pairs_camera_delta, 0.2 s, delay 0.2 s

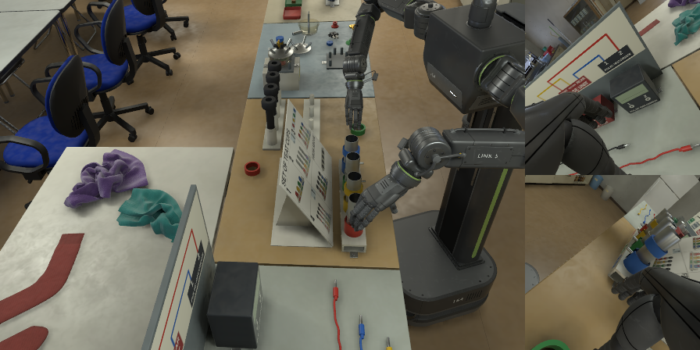R 353 -207 1740, 7 74 67, -10 67 -74, 81, tips 13 -8 104, 18 86 105, 4 87 106, -11 87 103, -23 85 87. L 249 90 1038, 8 73 67, 96 -23 14, 81, tips 13 10 103, 18 -89 104, 3 -90 105, -11 -90 102, -24 -88 86. Base. Camera 1140, -8 -74 -67

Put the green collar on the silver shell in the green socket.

R: position x=+21 y=-2 z=+63 rotation rx=+0.4 ry=-0.1 rz=+0.0 thumb thumb_x=+0 thumb_y=+0 thumb_z=+0 index index_x=+0 index_y=+0 index_z=+0 middle middle_x=+0 middle_y=-1 middle_z=+0 ring ring_x=+0 ring_y=+0 ring_z=+0 little little_x=+0 little_y=+2 little_z=+0 | L: position x=+0 y=+0 z=+0 rotation rx=-0.1 ry=+0.0 rz=+0.0 | base forward=+0 left=+0 turn_left=+0.0
